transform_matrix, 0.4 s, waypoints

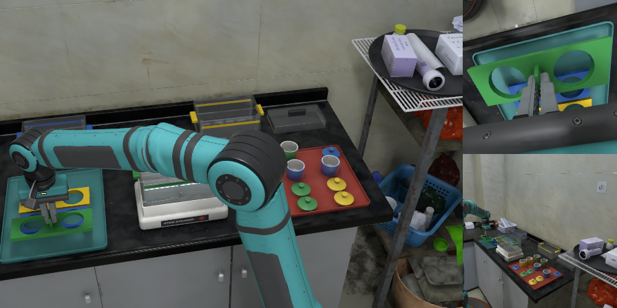R 250 677 830, -1 0 -100, -39 92 1, 5. Base. Camera -653 77 1893, 75 12 -65, 18 -98 2
matrix: -0.921 -0.390 -0.006 0.250 -0.390 0.921 0.005 0.677 0.003 0.007 -1.000 0.830; gripper: 0.005
base: 0.000 0.000 0.000

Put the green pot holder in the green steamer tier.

matrix: -0.921 -0.390 -0.005 0.294 -0.390 0.921 0.003 0.617 0.004 0.005 -1.000 0.939; gripper: 0.000
